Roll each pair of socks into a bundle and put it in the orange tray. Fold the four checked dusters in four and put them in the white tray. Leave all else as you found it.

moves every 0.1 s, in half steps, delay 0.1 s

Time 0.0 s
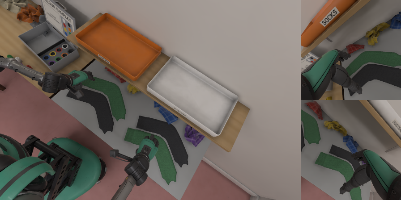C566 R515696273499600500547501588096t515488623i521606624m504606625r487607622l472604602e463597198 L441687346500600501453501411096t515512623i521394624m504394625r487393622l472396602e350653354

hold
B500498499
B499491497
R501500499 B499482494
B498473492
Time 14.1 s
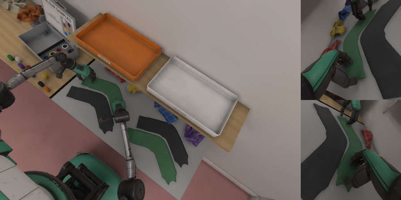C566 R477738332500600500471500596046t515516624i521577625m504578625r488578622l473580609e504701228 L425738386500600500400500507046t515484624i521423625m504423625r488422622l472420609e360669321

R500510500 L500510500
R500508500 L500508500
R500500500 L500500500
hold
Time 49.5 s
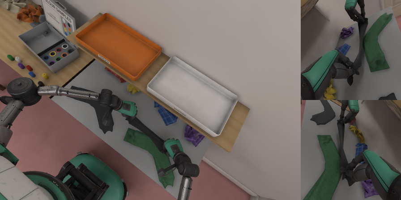C566 R546712274500600500471500596000t516537625i522549625m508549625r487547621l472549609e533683174 L497712317501600500400501507000t515459626i521446627m502452625r488453621l472451609e389664325

R436496545 L436498545
R437500546 L437500546e441490500
R436502548 L438502548e444488497
R437502549 L438502548
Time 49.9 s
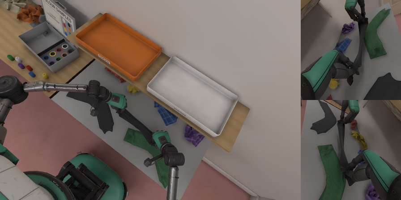C566 R531711284500600500471500596000t516537625i522549625m508549625r487547621l472549609e532687181 L482711328501600500400501507000t515459626i521446627m502452625r488453621l472451609e376663326

R438500548 L437502549
R437500549 L436502548
R436502548 L437502549
R437502546 L438502548
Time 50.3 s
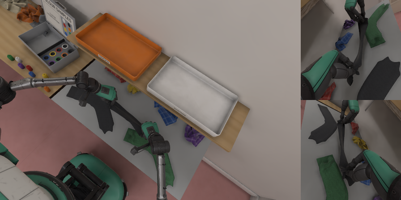C566 R519712294500600500471500596000t516537625i522549625m508549625r487547621l472549609e530691193 L470712337500600500400500507000t515459626i521446627m502452625r488453621l472451609e364662324

R438500548 L437502546
R437500549 L437500546
R436502548 L437502549
R437502546 L437502549e470488489
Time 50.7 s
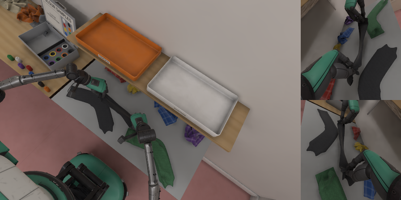C566 R503712306500600500471500596000t516537625i522549625m508549625r487547621l472549609e526694205 L455712349500600500400500507000t515459626i521446627m502452625r488453621l472451609e355661321

R438502548 L438500548
R438500548 L438500548
R437500549 L437502546
R437500549 L438502548
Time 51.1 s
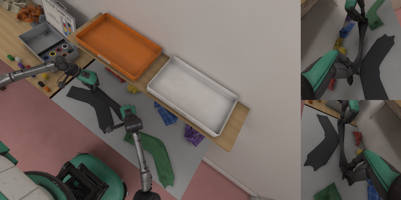C566 R492713315500600500471500596000t516537625i522549625m508549625r487547621l472549609e520694217 L443713359500600500400500507000t515459626i521446627m502452625r488453621l472451609e349659319

R441504549 L440506550
R449510553 L447512554
R460514558 L456518555
R471524559 L467528555
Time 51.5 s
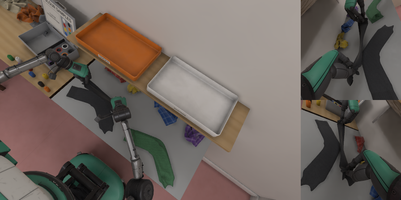C566 R478714328500600500471500596000t516537625i522549625m508549625r487547621l472549609e512693229 L429714372500600500400500507000t515459626i521446627m502452625r488453621l472451609e346659318

R478532552 L477534548
R487536534 L485534530e519506509
R496532515 L490528514
R500518503 L498512504
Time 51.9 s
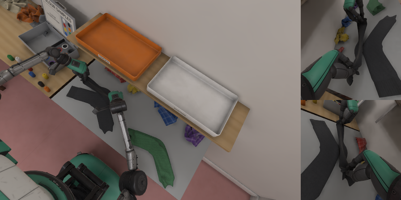C566 R474720338500600500471500596000t516537625i522549625m508549625r487547621l472549609e506692237 L424721380500600499400500507000t515459626i521446627m502452625r488453621l472451609e351662319

hold
R499500498502500499500 L499500498
hold
L500500500
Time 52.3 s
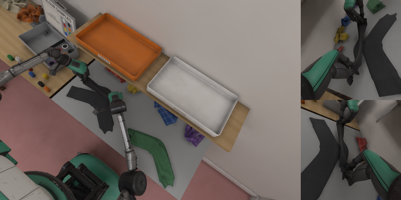C566 R474723338500600500471500596000t516537625i522549625m508549625r487547621l472549609e505693237 L424723381500600500400500507000t515459626i521446627m502452625r488453621l472451609e351662320

hold
hold
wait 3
R496492491 L494490492
R488484479 L489482484
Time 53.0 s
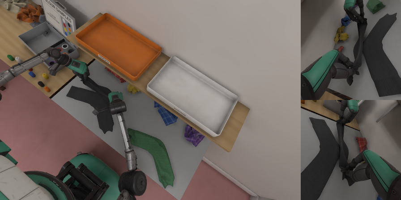C566 R474723338500600501471499596000t516537625i522549625m508549625r487547621l472549609e505693237 L424723380500600500400500507000t515459626i521446627m502452625r488453621l472451609e351662320

R481482469 L483480475
R476486466 L479486471
R475500464 L478500469
R475516464 L478516469
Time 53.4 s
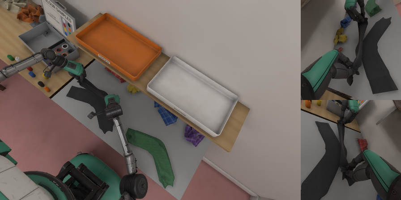C566 R470719333500600501471499596000t516537625i522549625m508549625r487547621l472549609e506695234 L421719376500600500400500507000t515459626i521446627m502452625r488453621l472451609e345660317

R477528467 L479528471
R478536469 L480534472
R481540469 L482538474
R481540469e503516473 L482540474
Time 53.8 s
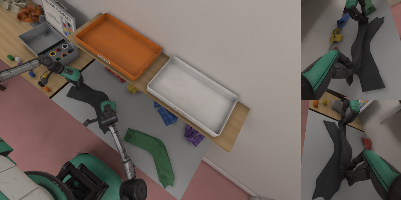C566 R464726325500600501471499596000t516537625i522549625m508549625r487547621l472549609e506699228 L415726369500600500400500507000t515459626i521446627m502452625r488453621l472451609e339659313

R483540468 L480540475
R483538468 L481536477
R484534474 L483532480
R489524481 L489524484
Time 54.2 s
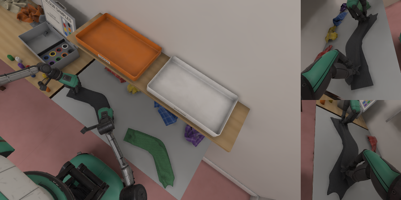C566 R460735318500600501471499596000t516537625i522549625m508549625r487547621l472549609e506703222 L411734364500600500400500507000t515459626i521446627m502452625r488453621l472451609e336659311

R495514489 L494512492
L498504497
hold
hold
R500498497t504538479i497479489m497491494r500504501l499503502 L498500501t505459477i498523489m503507495r499496501l499497501
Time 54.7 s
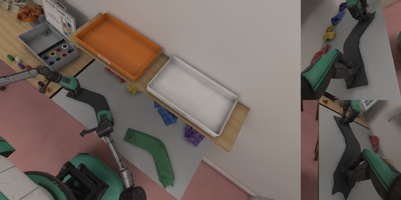C566 R459737316500600501471499596000t516537625i522549625m508549625r487547621l472549609e506705220 L410737362500600500400500507000t515459626i521446627m502452625r488453621l472451609e334659310

Rt501512494i499504500m497507499r499514503l496514504 L497498500t502487494i499500498m501491501r498485503l496485503
R501500494t499480501i500529502m499530502r499535502l498531502 L496498498t500523500i500478500m500468502r498465502l498467502
R501500494t500466501i500534501m498537501r499533500l502531499 L496498501t500535500i500468499m500466501r499467500l501466499
R501500494t500462501i499528499m498530500r501521498l503525496 L496500501t499542499i500470499m501474499r501479498l504477497
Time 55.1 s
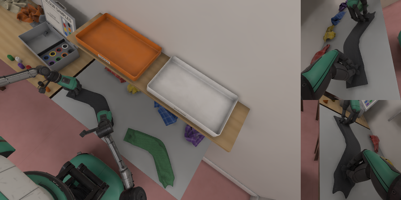C566 R459737315500600501471499596005t515539623i521558627m505560626r486563624l468565613e506705219 L410737362500600500400500507004t516459624i521440626m503439626r486437624l468435612e334659309

R502498496t500480498i499517497r502511498l502513497 Lt499522498m501486498r502489498l503488497
R502498496t500494499i500507498m500505499r501507499l501507498 L496500498t499508499i500495499r502493498
R501500494 L494498499r501495499l501497499
R501500494 Lt500499500
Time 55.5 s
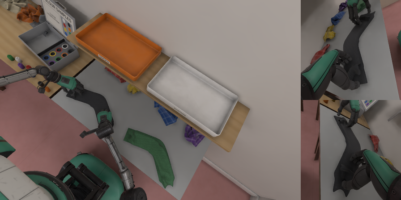C566 R460737314500600501471499596070t515504624i521589625m504589626r487588622l472591609e507705218 L409737362500600500400500507070t515497624i521410625m504412625r487413622l472410609e334658309

R501498494t500501500 L497498500
R501498494 L496500501
R501500494 L496500501
R501500494 L496498498
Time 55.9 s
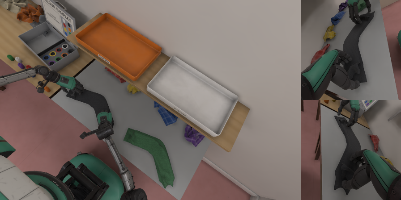C566 R460737313500600501471499596070t515504624i521589625m504590625r487590622l473590609e507705217 L408737362500600500400500507070t515496624i521411625m504411625r488410622l473409608e333658309

L496498498
R502498496 L497500500
R501498494 L496500501
R501500494
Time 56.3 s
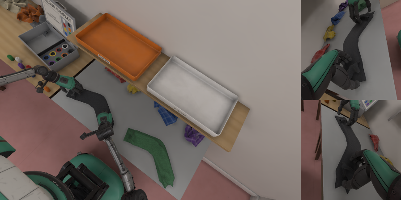C566 R460737312500600501471500596070t515505624i521589625m504590625r487590622l473590609e507706217 L407737362500600500400500507070t515496624i521411625m504411625r488410622l473409608e333658309

R501500494 L497498500
L497500500
hold
hold
hold
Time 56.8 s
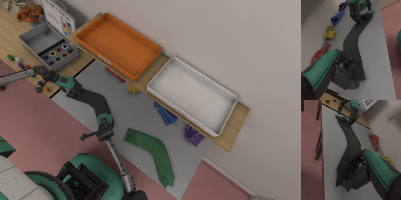C566 R460737311500600501471499596070t515505624i521589625m504590625r487590622l473590609e508706216 L406737362500600500400500507070t515496624i521411625m504411625r488410622l473409608e333658308

R500490500 L500486500
R500480497 L499474498
R500470497 L499462498
R501466494 L498456501
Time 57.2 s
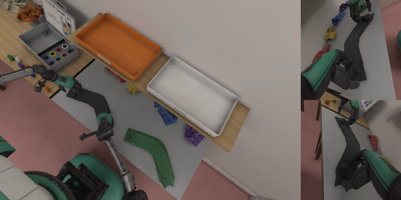C566 R460734311500600501471499596070t515505624i521589625m504590625r487590622l473590609e508705216 L406733362500600500400500507070t515496624i521411625m504411625r488410622l473409608e332657308

R501464494 L498454501
R502466496 L500454500
R500468497 L500460500
R500476497 L500470500
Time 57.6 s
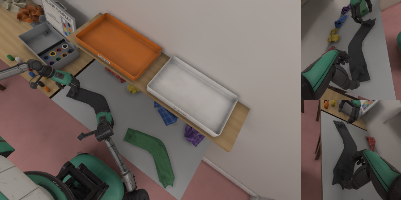C566 R461727310500600501471499596070t515505624i521589625m504590625r487590622l473590609e509704217 L406723362500600500400500507070t515496624i521411625m504411625r488410622l473409608e330654306

R500488497 L498484501
hold
L500500500
hold
Rt500503500i500496500m500497500r500498500l500498500
R503508500t500509500i500490500m500492500r500492500l500493500
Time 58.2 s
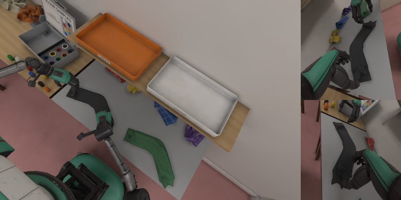C566 R461724310500600501471500596070t515505624i521589625m504590625r487590622l473590609e510703218 L406721362500600500400500507070t515496624i521411625m504411625r488410622l473409608e330653306

R504518499501500502500t500511500i500493500m500488500r500489500l500491500
R504528499t500505500i500494500m500495500r500495500
R507532500503500500500t500504500i500496500m500495500r500495500
R507534500503500500500t500503500i500497500m500499500
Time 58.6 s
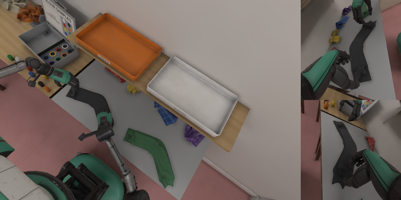C566 R461728310499600501471499596051t515514624i521581625m504580625r487581622l473580609e510704216 L406721362500600500400500507070t515496624i521411625m504411625r488410622l473409608e330653306

R506536498503500500500t501516498i500492500m500495499
R503530500t500502500i500499500m500499500
R500522500t499497500
R500512500t499493501
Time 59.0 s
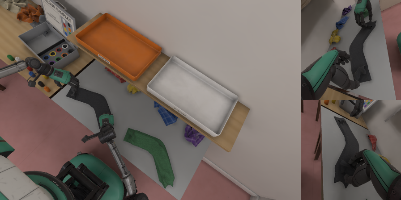C566 R463735310499600503471497596037t516523624i521574625m504576625r487578622l473580609e509706213 L406721362500600500400500507070t515496624i521411625m504411625r488410622l473409608e330653306

hold
hold
hold
R500502500
R500506500
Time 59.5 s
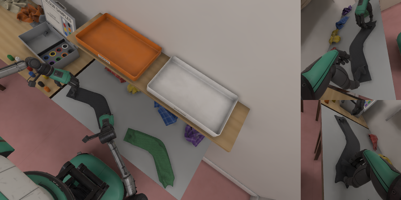C566 R463737310499600503471497596046t515516625i521577625m504577625r487578622l473580609e509706212 L406721362500600500400500507070t515496624i521411625m504411625r488410622l473409608e330653306

R500508500
R500508500
R499508498
R499508498
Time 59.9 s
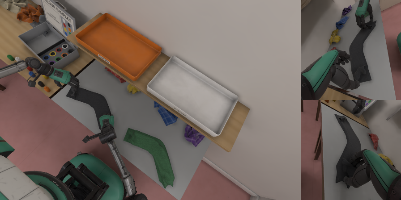C566 R463739310499600503471497596046t515516625i521577625m504577625r487578622l473580609e509707212 L406721362500600500400500507070t515496624i521411625m504411625r488410622l473409608e330653306

R502508499
R502510499
hold
R500500500i500501501
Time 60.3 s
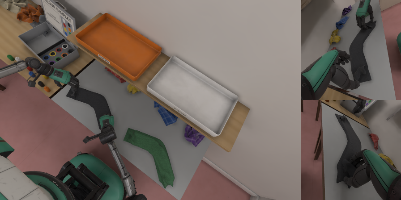C566 R463740310499600503471496596046t515516625i521577625m504577625r487578622l473580609e509707212 L406720362500600500400500507070t515496624i521411625m504411625r488410622l473409608e330653306

hold
R500500500
Rm499500500
hold
hold
